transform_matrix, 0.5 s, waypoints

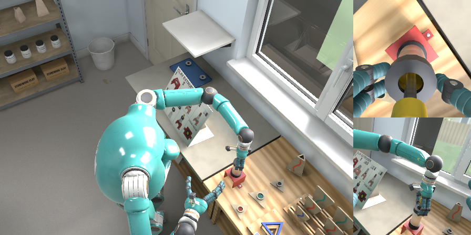R 306 -238 445, 37 93 -7, 89 -34 29, 126, tips 0 -75 146, 12 74 147, -12 74 147. L 516 23 185, 1 -1 -100, 15 99 -1, 49, tips 0 33 145, 12 -33 146, -12 -33 146. Base. Camera 184 -879 1665, 0 63 -78, 100 1 1
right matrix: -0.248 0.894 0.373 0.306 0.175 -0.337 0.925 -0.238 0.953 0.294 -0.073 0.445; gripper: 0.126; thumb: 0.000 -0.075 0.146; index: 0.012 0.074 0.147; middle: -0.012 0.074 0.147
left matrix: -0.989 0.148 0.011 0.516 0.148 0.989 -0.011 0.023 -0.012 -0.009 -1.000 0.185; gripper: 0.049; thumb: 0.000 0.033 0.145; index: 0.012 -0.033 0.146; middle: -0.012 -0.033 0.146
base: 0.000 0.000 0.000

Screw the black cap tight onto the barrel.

right matrix: -0.254 0.892 0.375 0.306 0.177 -0.338 0.924 -0.238 0.951 0.301 -0.072 0.445
left matrix: -0.365 0.931 -0.004 0.517 0.931 0.365 -0.014 0.021 -0.012 -0.009 -1.000 0.185; gripper: 0.034; thumb: 0.000 0.004 0.135; index: 0.012 -0.010 0.140; middle: -0.012 -0.010 0.140
